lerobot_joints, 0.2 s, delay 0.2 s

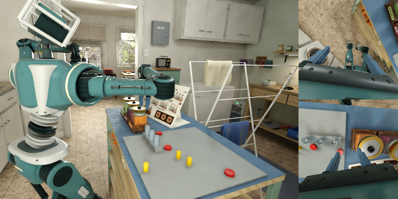R joints 92 70 -82 118 -85 97 72, 387 -301 180, 0 1 -100, 39 92 1, 52. L joints 144 53 -121 120 -57 88 -122, 352 221 288, 0 0 -100, 0 -100 0, 110. Torso joints 424. Base. Camera -436 -784 469, 85 46 -25, 49 -87 3
{"right_j1.pos": 91.6, "right_j2.pos": 69.7, "right_j3.pos": -82.1, "right_j4.pos": 118.0, "right_j5.pos": -84.8, "right_j6.pos": 97.5, "right_j7.pos": 72.0, "right_grip.pos": 47, "left_j1.pos": 143.5, "left_j2.pos": 53.0, "left_j3.pos": -121.1, "left_j4.pos": 119.8, "left_j5.pos": -57.2, "left_j6.pos": 88.2, "left_j7.pos": -122.4, "left_grip.pos": 100, "t1.pos": 423.8, "forward.pos": 0.0, "left.pos": 0.0, "turn_left.pos": 0.0}

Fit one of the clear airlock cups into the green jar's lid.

{"right_j1.pos": 85.3, "right_j2.pos": 81.1, "right_j3.pos": -83.7, "right_j4.pos": 123.0, "right_j5.pos": -89.5, "right_j6.pos": 91.8, "right_j7.pos": 37.3, "right_grip.pos": 47, "left_j1.pos": 143.5, "left_j2.pos": 53.0, "left_j3.pos": -121.1, "left_j4.pos": 119.7, "left_j5.pos": -57.2, "left_j6.pos": 88.2, "left_j7.pos": -122.4, "left_grip.pos": 100, "t1.pos": 423.8, "forward.pos": 0.0, "left.pos": 0.0, "turn_left.pos": 0.0}
